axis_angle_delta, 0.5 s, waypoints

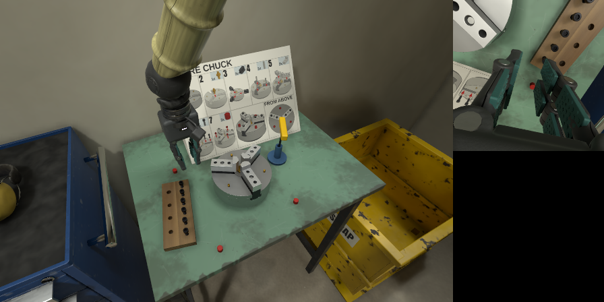R 722 -64 134, 1 0 -100, 8 100 0, 28. Camera 297 52 582, 61 -34 -71, -52 -85 -4

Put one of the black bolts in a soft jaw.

position: 2.3 3.4 -6.4; rotation: 0.29 -0.43 0.86 0.9
